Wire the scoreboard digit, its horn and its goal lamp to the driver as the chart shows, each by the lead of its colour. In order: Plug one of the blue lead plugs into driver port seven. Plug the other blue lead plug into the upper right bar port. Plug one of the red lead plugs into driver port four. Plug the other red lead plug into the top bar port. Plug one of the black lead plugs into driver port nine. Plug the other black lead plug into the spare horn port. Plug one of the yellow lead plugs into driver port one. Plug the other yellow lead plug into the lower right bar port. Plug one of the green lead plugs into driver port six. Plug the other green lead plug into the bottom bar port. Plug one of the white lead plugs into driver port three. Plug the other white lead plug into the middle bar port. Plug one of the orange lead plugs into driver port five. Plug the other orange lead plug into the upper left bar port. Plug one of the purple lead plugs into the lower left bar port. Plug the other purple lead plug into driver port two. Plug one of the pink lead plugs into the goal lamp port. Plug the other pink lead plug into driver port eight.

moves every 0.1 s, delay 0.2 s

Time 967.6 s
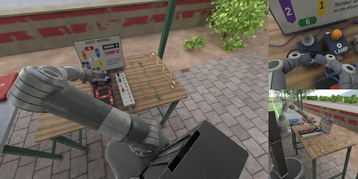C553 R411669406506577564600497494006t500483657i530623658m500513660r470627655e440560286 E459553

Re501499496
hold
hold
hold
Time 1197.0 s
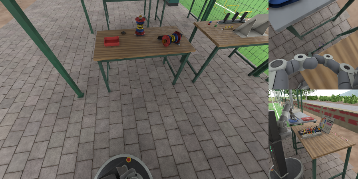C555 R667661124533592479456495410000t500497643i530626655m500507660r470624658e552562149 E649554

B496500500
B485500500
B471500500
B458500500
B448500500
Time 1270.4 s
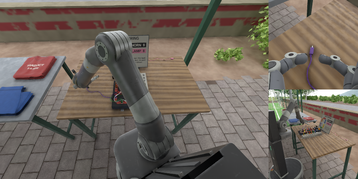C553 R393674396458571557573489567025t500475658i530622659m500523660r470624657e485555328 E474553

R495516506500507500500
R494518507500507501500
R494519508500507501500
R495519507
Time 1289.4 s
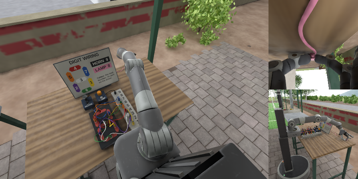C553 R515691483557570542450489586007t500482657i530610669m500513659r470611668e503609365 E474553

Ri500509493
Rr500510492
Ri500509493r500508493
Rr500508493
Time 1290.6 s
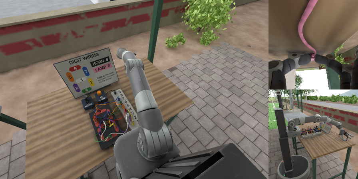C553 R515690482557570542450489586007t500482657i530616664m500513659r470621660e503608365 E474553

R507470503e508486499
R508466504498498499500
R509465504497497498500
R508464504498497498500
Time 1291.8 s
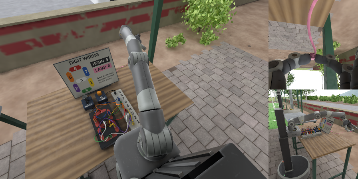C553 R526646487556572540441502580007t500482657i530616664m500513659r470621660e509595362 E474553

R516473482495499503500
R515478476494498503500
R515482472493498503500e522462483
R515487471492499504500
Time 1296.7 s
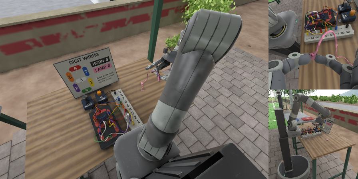C553 R536624358443568455463527589007t500482657i530616664m500513659r470621660e542534305 E474553

R451508498505512502500
R451508498505511501500
R451509498505511501500
R450509497505511501500
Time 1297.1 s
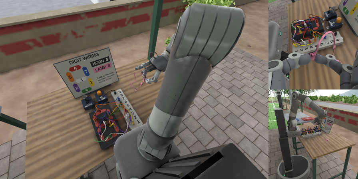C553 R514628358435569470477520595007t500482657i530616664m500513659r470621660e534530296 E474553

R451509497505511501500
R451510498505511501500
R452513499505512500500
R452516499505512500500
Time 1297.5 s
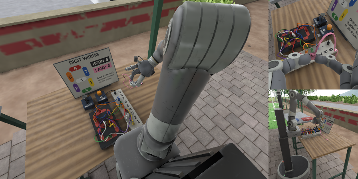C553 R492632357430570485493514599007t500482657i530616664m500513659r470621660e527527286 E474553

R453519499505511500500
R455521500505511500500
R457525500506511500500
R459528501506511500500
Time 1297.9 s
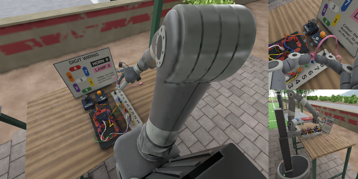C553 R471640358429571502509507599007t500482657i530616664m500513659r470621660e524526282 E474553

R466529501504510499500
R472528502504509499500
R477527502504508500500
R481527501503507499500e498506529
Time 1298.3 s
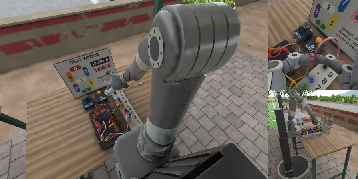C553 R454652359431571517524501597007t500482657i530616664m500513659r470621661e522528289 E474553

R486524502502505499500
R491520502
R494513501
hold
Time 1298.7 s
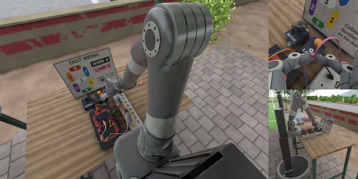C553 R446663360434571525533497595007t500482657i530616664m500513659r470621661e521531301 E474553

hold
hold
R500500500
R498501500
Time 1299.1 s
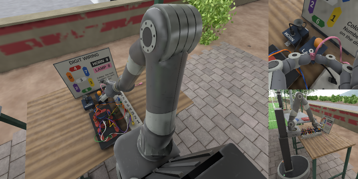C553 R445666360434570525533497594007t500482657i530616664m500513659r470621661e520531303 E474553

R494504501
R489507503
R485511505
R484514505
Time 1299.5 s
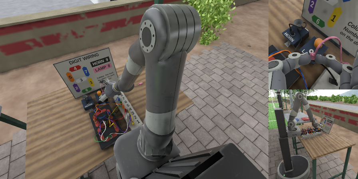C553 R444667361434570525533497594007t500482657i530616664m500513659r470621661e519533306 E474553

R487515503
R491514502
R495512501
R498509501
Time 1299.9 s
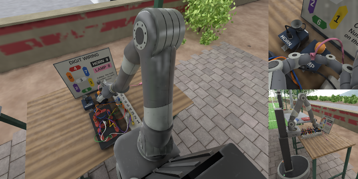C553 R437673362434570525532497595007t500482657i530616664m500513659r470621661e515537315 E474553

R499508500
R500507500
R500507500
R499508500
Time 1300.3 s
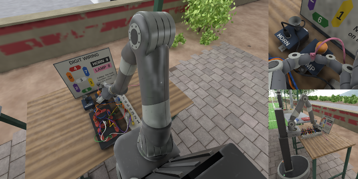C553 R436677363434571525533497594007t500482657i530616664m500513659r470621661e513539319 E474553

R499509501
R499509501
R499506501500500501500
hold
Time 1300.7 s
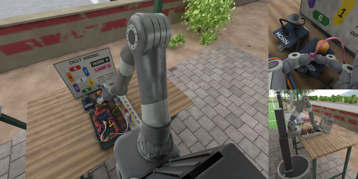C553 R436680363434571525533496594007t500482657i530616664m500513659r470621661e511540320 E474553

hold
R499503500t500495501i500505496m500491494
R500501500t500491502m500513501r500506494
R500500500t500490502i500505496m500515501r500507494
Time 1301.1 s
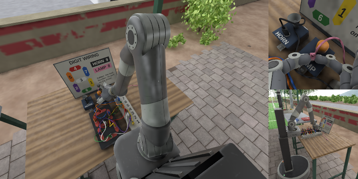C553 R436679363434570526533496594007t500482657i530616664m500513659r470621661e511540320 E474553

R500498499t500492502i500505496m500517502r500507493
R503488499t500497500i500505496m500505501r500508492e510494491
R507477498t500501500i500504496m500498500e517487479
R508465497e518481465
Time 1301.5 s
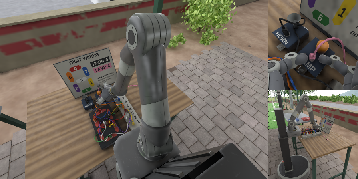C553 R436678362434571525533496594031t500473659i530621660m500527660r470624658e514539318 E474553

R505457497t500502500m500497500r500503497e516479455
R502454499r500502498
R499455501r500501499
R497460502
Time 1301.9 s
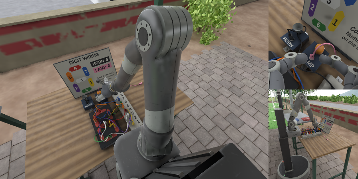C553 R439662362434570526533496594026t500474658i530624657m500524660r470625657e520530299 E474553

R496466501
R496472502
R497480501r500502498
R498489501
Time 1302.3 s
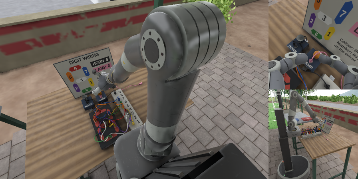C553 R438645362434570526533496594025t500475658i530624657m500523660r470624658e520527283 E474553

hold
hold
hold
B499500500
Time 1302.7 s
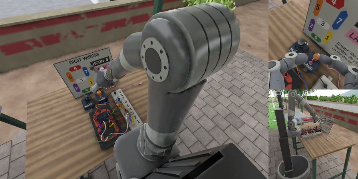C553 R437641362433570525533497594025t500475658i530624657m500523660r470624658e520526280 E474553

B491500500
B478500500
B463500500
B452500500
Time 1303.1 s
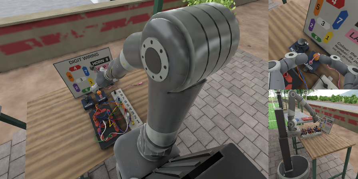C553 R437641362433570525533497595025t500475658i530624657m500523660r470624658e521526278 E474553

B447500500
B448500500
R500500500 B454500501
B464500501
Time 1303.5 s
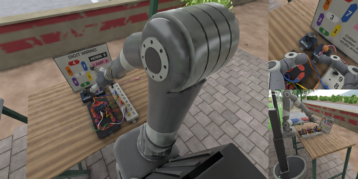C553 R437641362433570525533497594025t500475658i530624657m500523660r470624658e521526278 E474553

B477500500
hold
hold
R509500510 B500500500
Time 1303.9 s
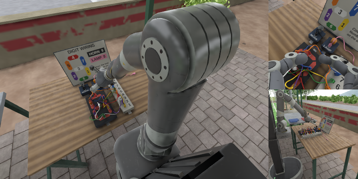C553 R437640362433570526533496594025t500475658i530624657m500523660r470624658e519526281 E474553

R520498518500500499500
R525502524499498495500
R524508530497495491500
R523511533497494488500
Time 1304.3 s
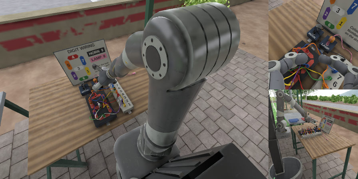C553 R443640368434571525532496595025t500475658i530624657m500523660r470624658e520527285 E474553

R522511531497494485500e495506529
R520511529497494484500e487507527
R520512530498493482500e483509527
R521513531498492480500e481511528
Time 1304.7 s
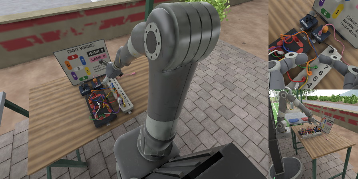C553 R453645381447583516523496597025t500475658i530624657m500523660r470624658e519530298 E474553

R521513532499491478500e479514530
R521515534500490477500e477516532
R524517537501489473500
R526519539502488470500
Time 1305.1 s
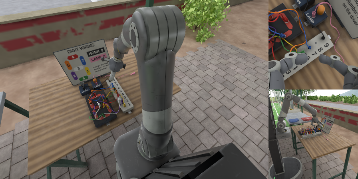C553 R464651395473596508508494599025t500475658i530624657m500523660r470624658e511536312 E474553

R525520540504488470500
R526522540506488470500
R527525540507488470500
R527528540508488471500
